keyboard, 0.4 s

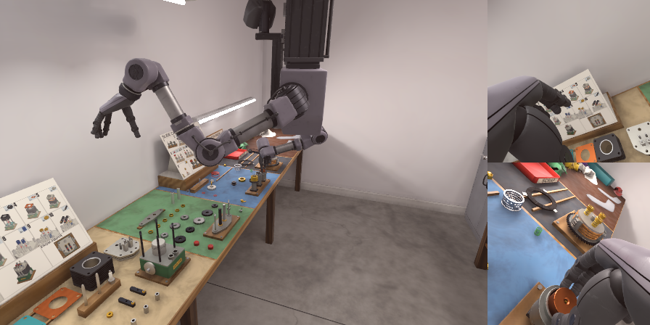R 122 703 1779, 0 100 0, 20 0 98, 29, tips 15 24 124, 22 68 125, 5 67 125, -12 42 57, -28 40 52. L -402 248 938, 0 100 0, 99 0 -13, 96, tips 15 12 123, 26 -105 124, 5 -106 125, -16 -106 122, -40 -102 103. Base. Camera 1618, 0 35 94, 100 0 0

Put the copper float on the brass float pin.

R> x2 thumb 0 -7 1 index 0 5 1 middle 0 4 1
